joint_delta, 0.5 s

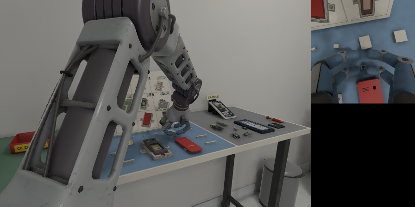R joints 2 27 91 28 41 32, 998 52 24, 40 30 -87, 61 -79 1, 12, tips 18 -14 130, 18 14 130, -18 14 131, -18 -14 130. Torso joints 198. Base. Camera 279 -164 323, 90 37 -23, 38 -92 0

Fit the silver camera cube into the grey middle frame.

R500505508508488490501t500500500i500500500m500500500r500500500 B500500500
